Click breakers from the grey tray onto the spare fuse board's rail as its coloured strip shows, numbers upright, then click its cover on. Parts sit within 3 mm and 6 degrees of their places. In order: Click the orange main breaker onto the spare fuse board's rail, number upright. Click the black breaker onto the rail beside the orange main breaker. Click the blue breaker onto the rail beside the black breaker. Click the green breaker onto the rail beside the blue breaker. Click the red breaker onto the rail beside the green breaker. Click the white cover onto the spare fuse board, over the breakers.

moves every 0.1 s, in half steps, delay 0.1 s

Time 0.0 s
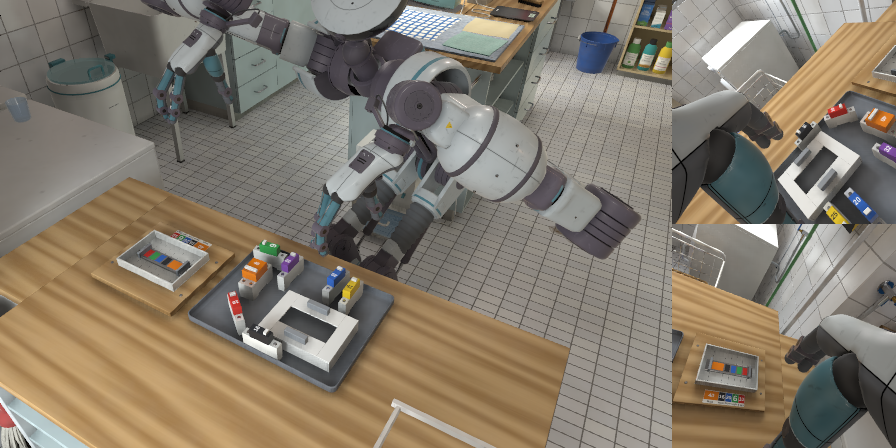C539 R426628514500600500423500436119t521486652i530630654m506630655e384597626 L508649437499600500577500564119t521514652i530370654m506370654e628652447

hold
R500502500 L500502500
Re500496500 Le498504501
Re500492503 Le496506501
Re500486503 Le496508501
R500504500e500486503 Le494510502
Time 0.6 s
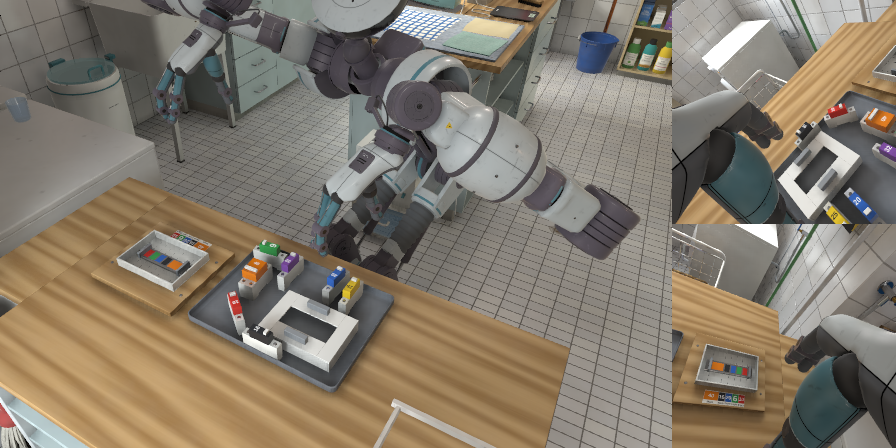C539 R426628514500600500423500436119t521486652i530630654m506630655e384595626 L508650437499600500577500564119t521514652i530370654m506370654e628653447

Re498480504 Le497508505
Re499478506 Le495508507
Re499478506 Le496506508
Re498480504 Le498506510
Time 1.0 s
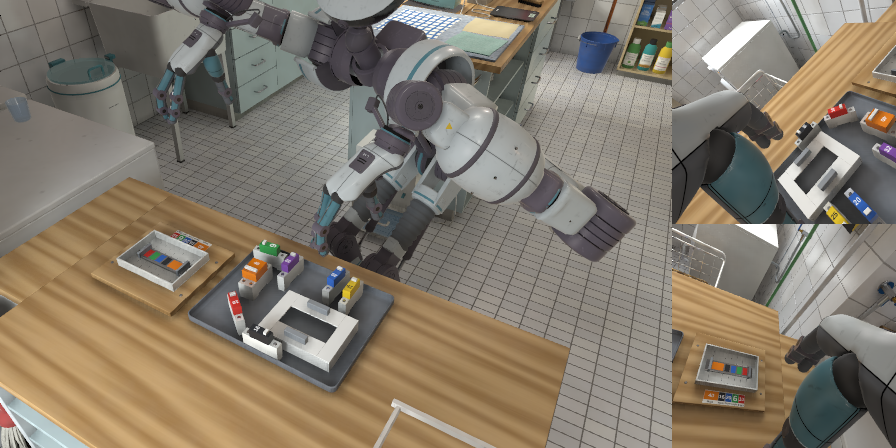C539 R426628514500600501423500436119t521486652i530630654m506630655e384591627 L508650437499600500577501564119t521514652i530370654m506370654e627655448

Re498476504 Le499502511
Re500476503 Le499502511
R500500500e500480503 Le499500511
Re500482503 L500500500e501498510
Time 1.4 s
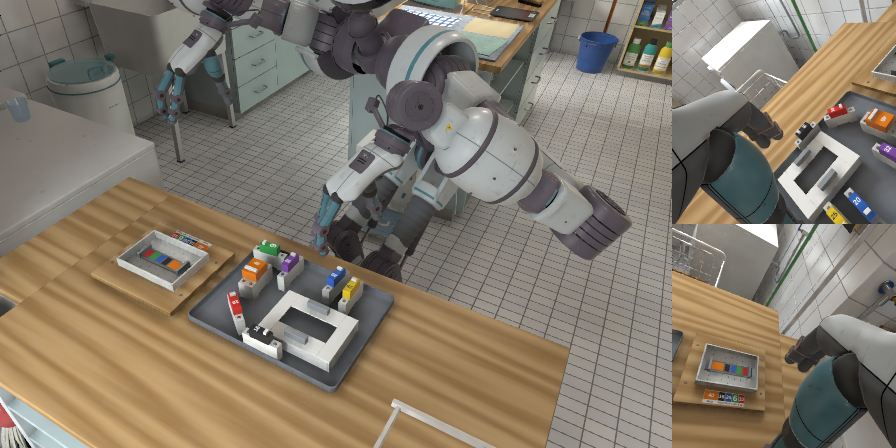C539 R426628514500600501423500436119t521486652i530630654m506630655e383586628 L508650437499600500577500564119t521514652i530370654m506370654e627656450

R500498500e500484503 L500498500e501498507
Re500490503 L500498500e499498506
R500498500
hold
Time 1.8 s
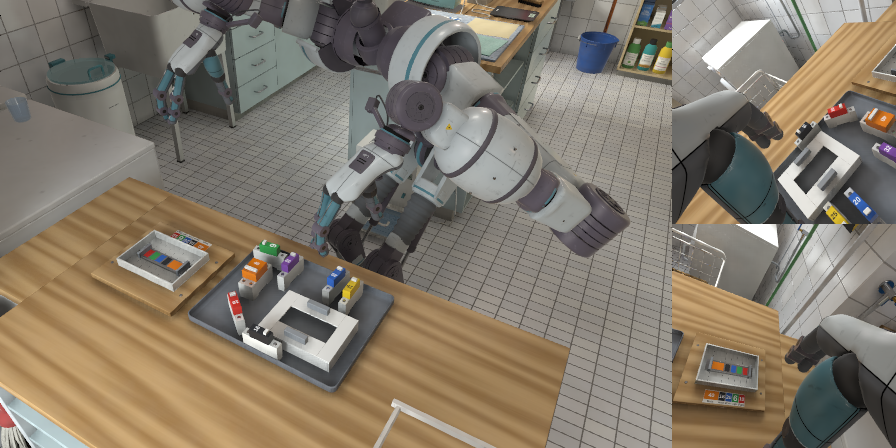C539 R426628514500600501423500436119t521486652i530630654m506630655e383584628 L508649437499600500577500564119t521514652i530370654m506370654e627655452

hold
hold
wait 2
Li499500500m500502500
Li497500500m500524498
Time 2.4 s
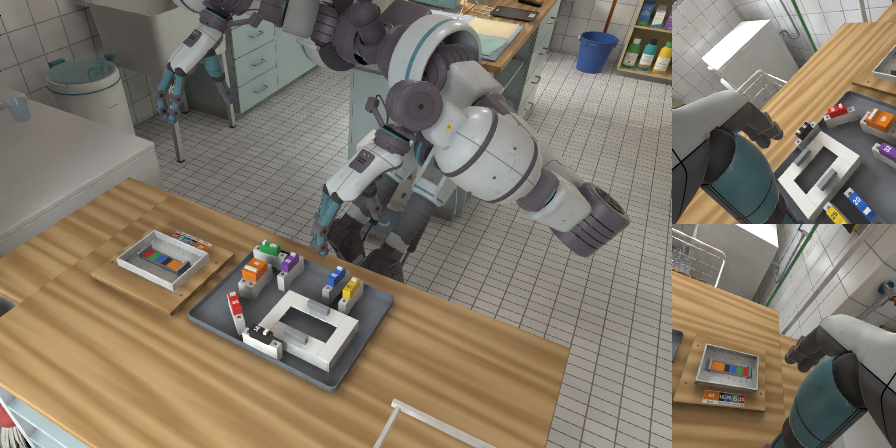C539 R426628514500600500423500436119t521486652i530630654m506630655e383584628 L508649437499600500577500564119t521514652i530370654m506370654e627655452

Li494500500m500554482
Li493500499m502567454
Lm503550448
Lm502523462
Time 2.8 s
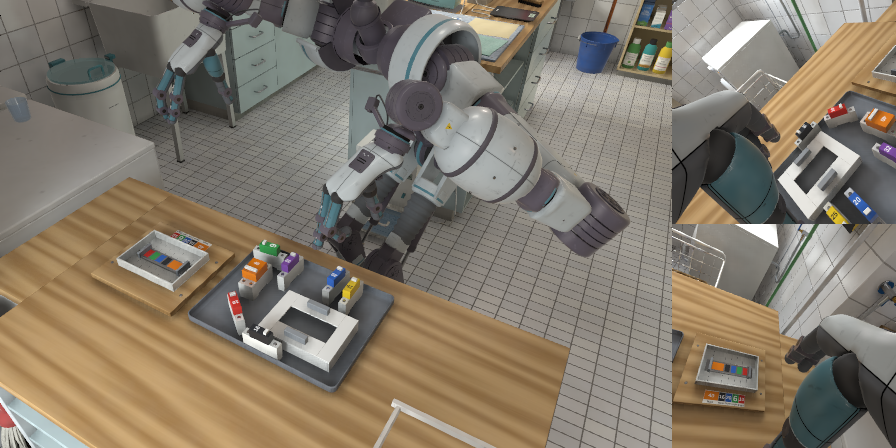C539 R426628514500600500423500436119t521486652i530630654m506630655e383584628 L508649437499600500577500564091t521514652i523373654m507434624e627655452

Lm501506484
Lm500502492
Lm500500494
Le511486501
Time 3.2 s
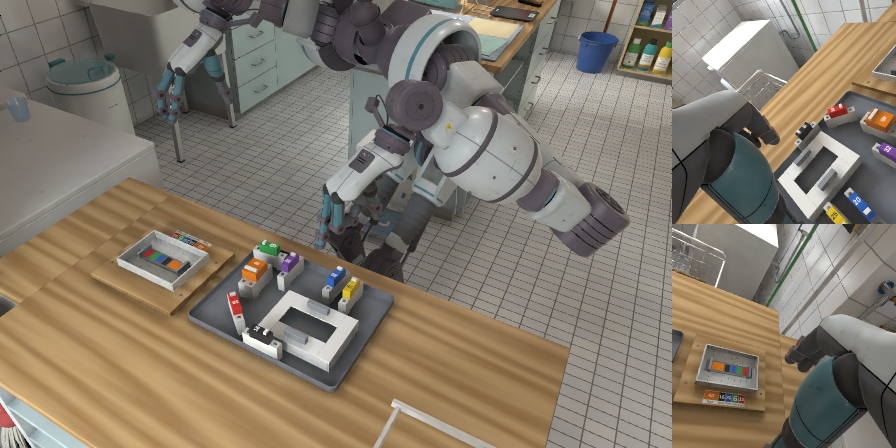C539 R426628514500600500423500436119t521486652i530630654m506630655e383584628 L508649437499600500577500564083t521514652i522375654m508446595e627655452

Le523464502
Le528450503
Le529450504
Le525452505
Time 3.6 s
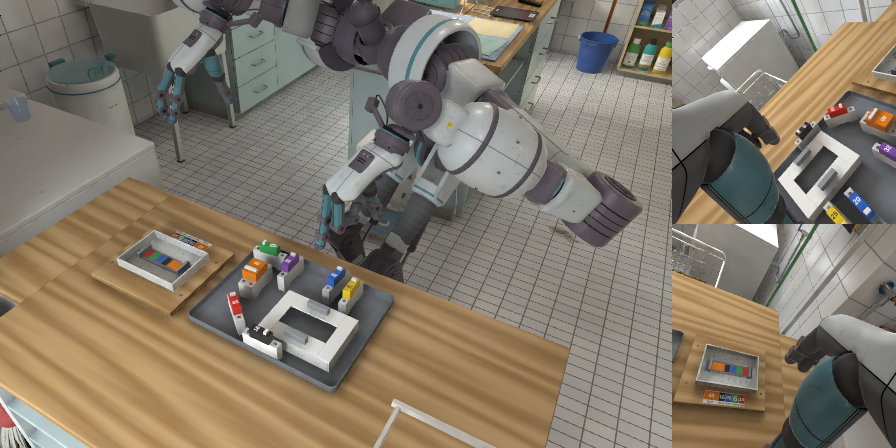C539 R426628514500600500423500436119t521486652i530630654m506630655e383584628 L508649437500600500577500564084t521514652i522375654m508445593e632646452

Le522458505
Le521464506
Le518468506
Le514472504
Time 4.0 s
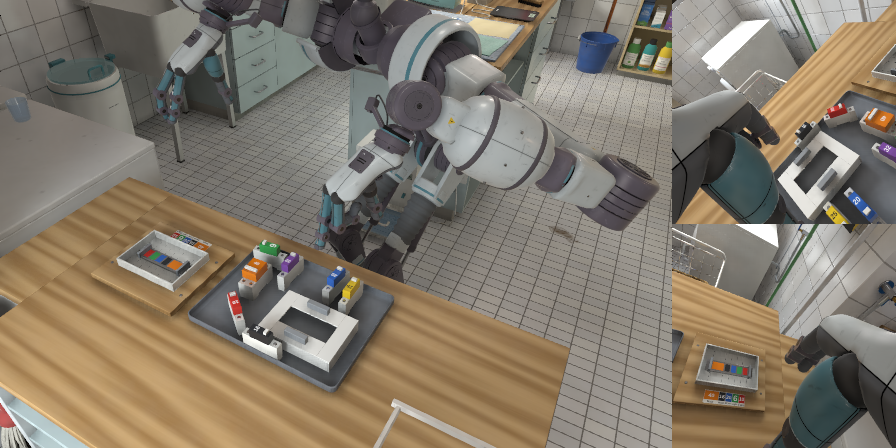C539 R426628514500600500423500436119t521486652i530630654m506630655e383583628 L508649437499600500577500564084t521514652i522375654m508445593e636637453

L501502502e511476504
Le508476504
Le508478504
Le508480504
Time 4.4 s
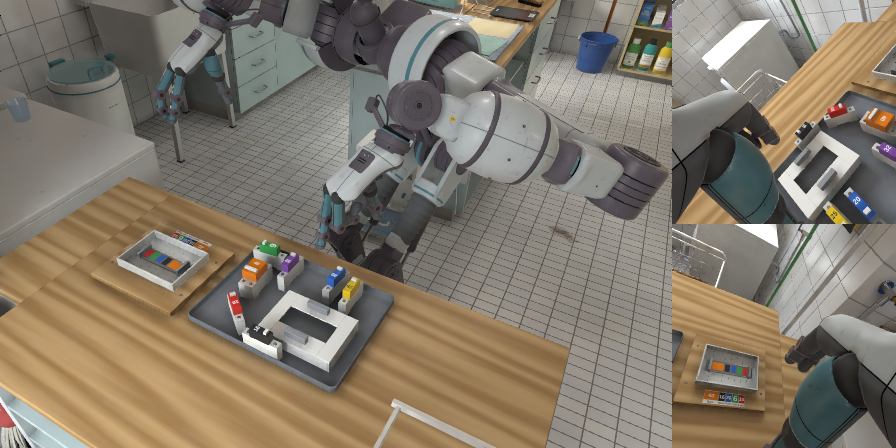C539 R426628514500600500423500436119t521486652i530630654m506630655e383584628 L508649437499600500577500564084t521514652i522375654m508445593e638632454

hold
Le504486502
Le508484504
hold
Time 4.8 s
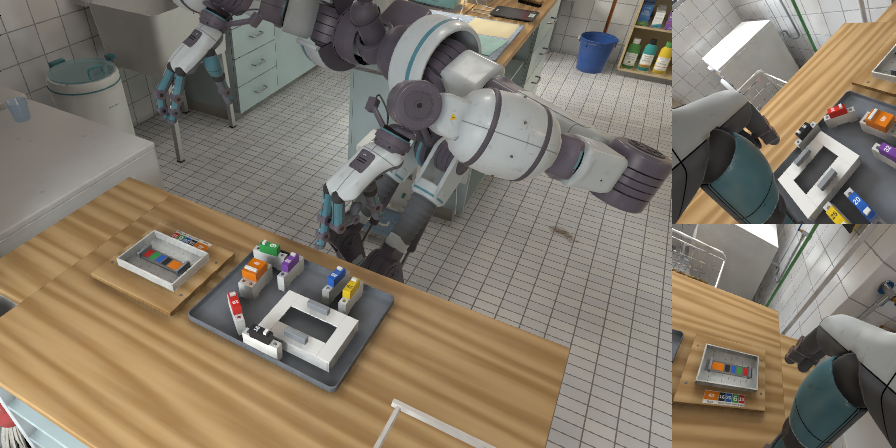C539 R426628514500600500423500436119t521486652i530630654m506630655e383584628 L508650437499600500577500564084t521514652i522375654m508445593e639630454

Le504486502
hold
Le507486502
hold
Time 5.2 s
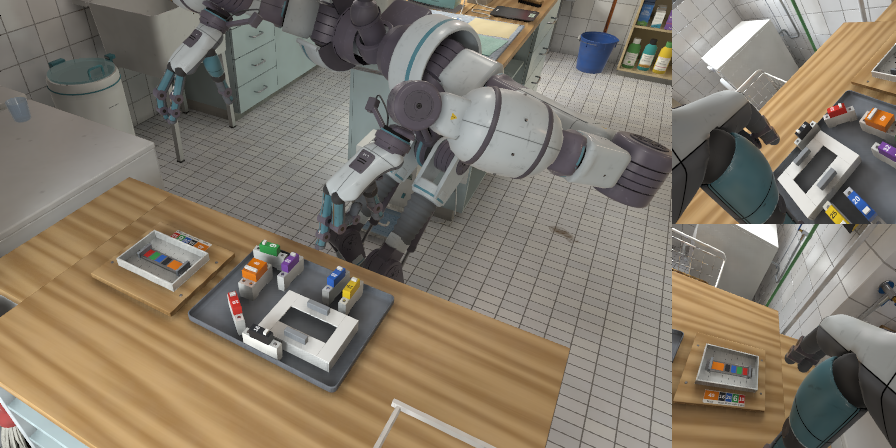C539 R426628514500600500423500436119t521486652i530630654m506630655e383584628 L508649437499600500577501564084t521514652i522375654m508445593e640627455

hold
Le503492500
hold
Le503488500
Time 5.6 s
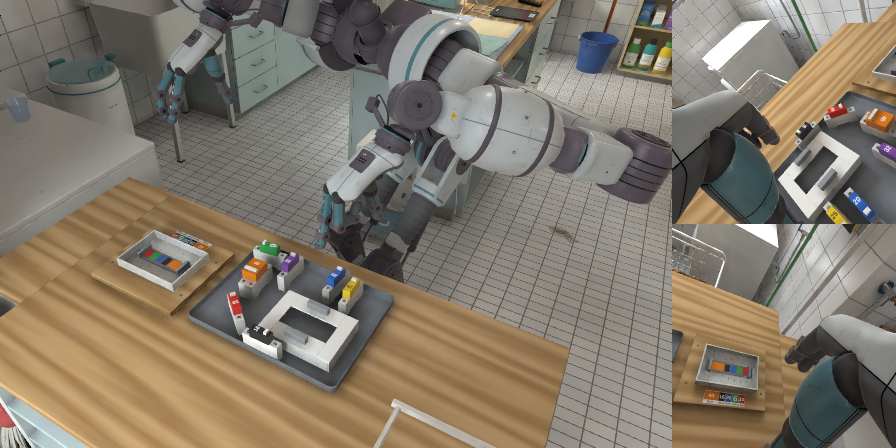C539 R426628514500600500423500436119t521486652i530630654m506630655e383584628 L508650437499600500577500564084t521514652i522375654m508445593e640625455

hold
Le503490500
hold
Le503490500
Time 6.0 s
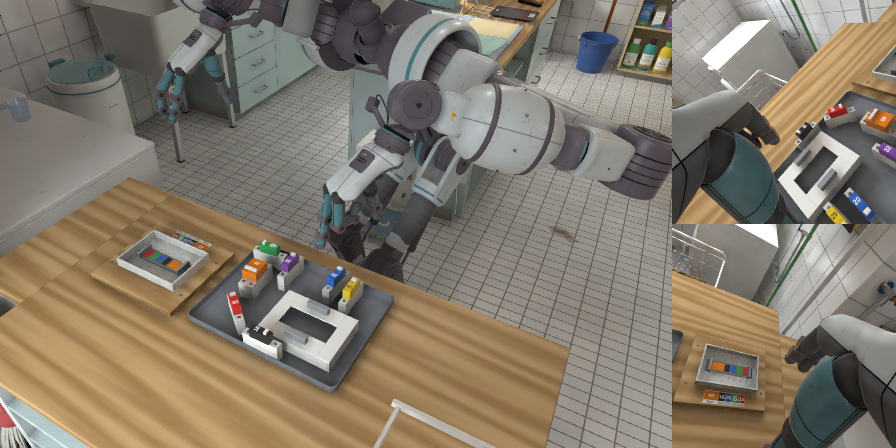C539 R426628514500600500423500436119t521486652i530630654m506630655e383583628 L508649437499600500577500564084t521514652i522375654m508445593e641623455

hold
hold
Re501500502 Le503490503
hold
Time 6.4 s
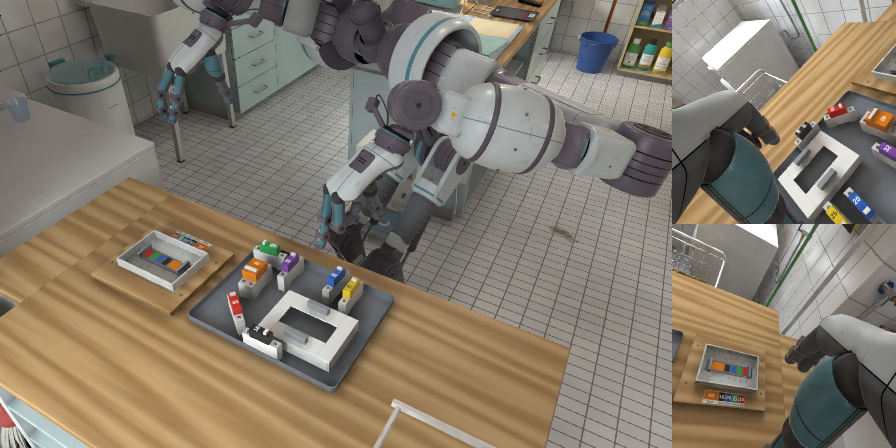C539 R426628514500600500423500436119t521486652i530630654m506630655e384583628 L508649437499600500577501564084t521514652i522375654m508445593e641622456

hold
Re502498499 Le501488502
hold
hold
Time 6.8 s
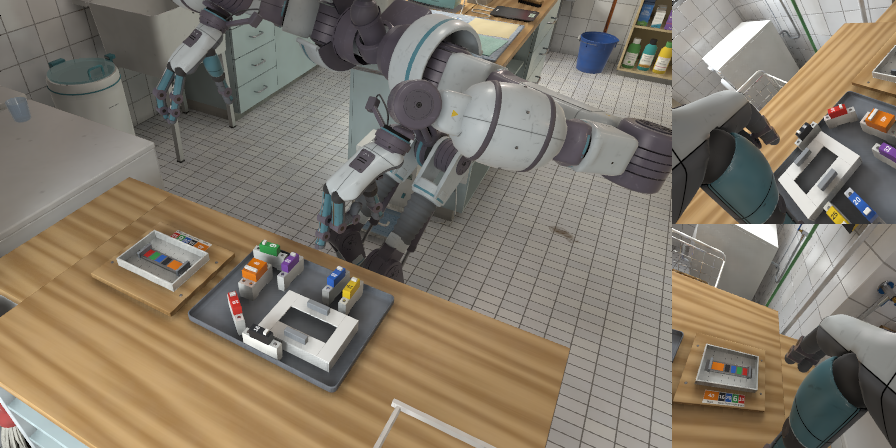C539 R426628514500600500423500436119t521486652i530630654m506630655e384583628 L508650437499600500577500564084t521514652i522375654m508445593e642620456

Re500502500 Le503492503
L502500499
hold
Re500500500 Le501490502
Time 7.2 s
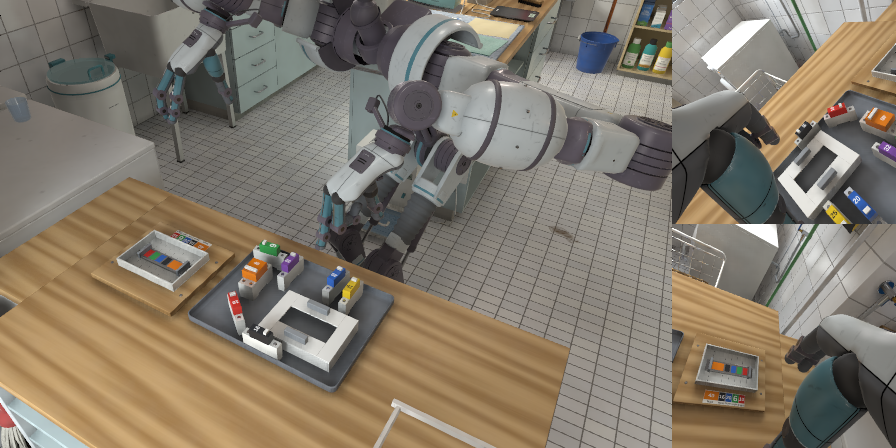C539 R426628514500600500423500436119t521486652i530630654m506630655e384583628 L508649437499600500577500564084t521514652i522375654m508445593e642619456

hold
hold
Re500502500 Le501492502
hold
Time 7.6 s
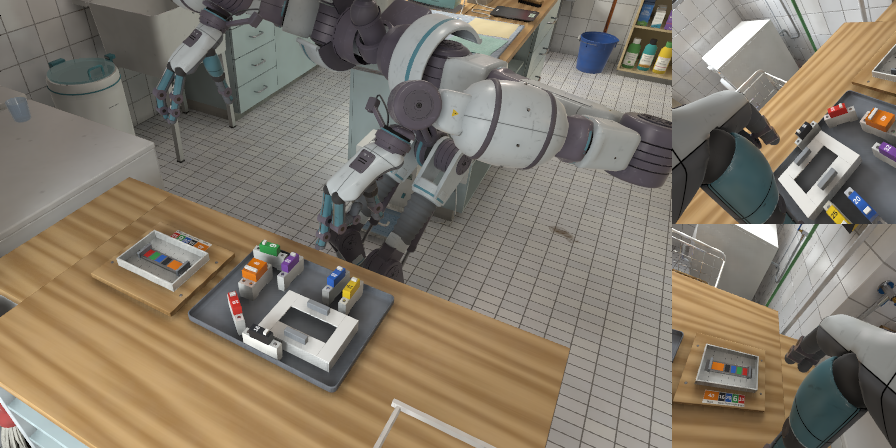C539 R426628514500600500423500436119t521486652i530630654m506630655e384583628 L508649437499600500577501564084t521514652i522375654m508445593e642617457

hold
hold
hold
R501500517 L483508504500522500500t500498501i499503501
